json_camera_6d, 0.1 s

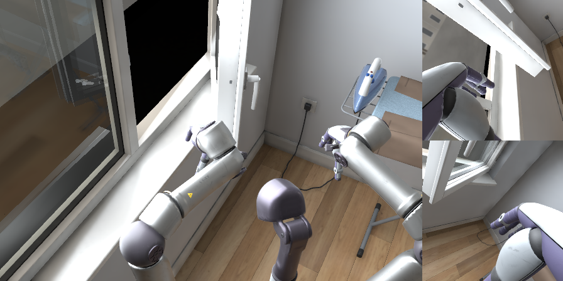R 347 53 1419, -3 69 72, -11 -72 69, 106, tips 16 -12 136, 28 115 137, 6 116 138, -18 116 134. L -36 49 1402, -29 63 72, -1 75 -66, 106, tips 17 12 136, 28 -115 137, 6 -116 138, -18 -116 134. Camera 2252, 3 -70 -72
{"right": {"position": [0.347, 0.053, 1.419], "rotation": [-0.993, 0.063, -0.100, -0.114, -0.716, 0.688], "gripper": 0.106, "thumb": [0.016, -0.012, 0.136], "index": [0.028, 0.115, 0.137], "middle": [0.006, 0.116, 0.138], "ring": [-0.018, 0.116, 0.134]}, "left": {"position": [-0.036, 0.049, 1.402], "rotation": [0.956, 0.203, 0.211, -0.013, 0.748, -0.663], "gripper": 0.106, "thumb": [0.017, 0.012, 0.136], "index": [0.028, -0.115, 0.137], "middle": [0.006, -0.116, 0.138], "ring": [-0.018, -0.116, 0.134]}}

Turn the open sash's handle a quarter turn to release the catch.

{"right": {"position": [0.368, 0.048, 1.411], "rotation": [-0.993, 0.063, -0.098, -0.113, -0.716, 0.689], "gripper": 0.106, "thumb": [0.016, -0.012, 0.136], "index": [0.028, 0.115, 0.137], "middle": [0.006, 0.116, 0.138], "ring": [-0.018, 0.116, 0.134]}, "left": {"position": [0.004, 0.030, 1.408], "rotation": [0.906, 0.322, 0.276, -0.073, 0.760, -0.645], "gripper": 0.106, "thumb": [0.017, 0.012, 0.136], "index": [0.028, -0.115, 0.137], "middle": [0.005, -0.116, 0.138], "ring": [-0.018, -0.116, 0.134]}}
